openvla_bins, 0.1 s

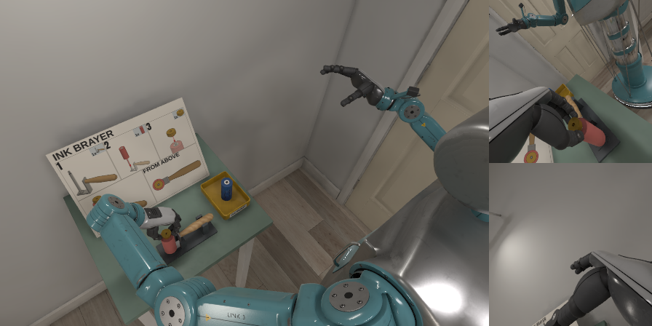R 247 -210 876, -94 21 -28, -31 -87 39, 96, tips 15 -12 123, 21 106 124, 4 106 125. L -221 197 908, -6 60 80, -84 41 -37, 22, tips 16 -28 125, 24 -66 125, 6 -65 126. Base. Camera 976, 6 -60 -80

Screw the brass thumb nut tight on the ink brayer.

128 128 128 128 128 128 255 128 128 128 128 128 128 128 128 128 128 128 128 129 122 120 68 128 129 128 128 127 128 128 127 128 128 128 128
